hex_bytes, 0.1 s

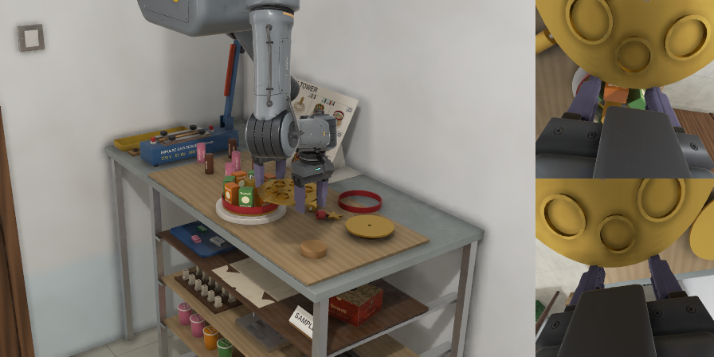R 119 793 1751, 0 100 -1, 82 1 57, 60. L 12 793 1905, -1 100 1, -82 0 -57, 60. Base. Camera 935, 0 38 92, 100 -1 0

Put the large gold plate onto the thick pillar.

91B8127DB8008008005CE6DE7F97E38008008005C3800800800
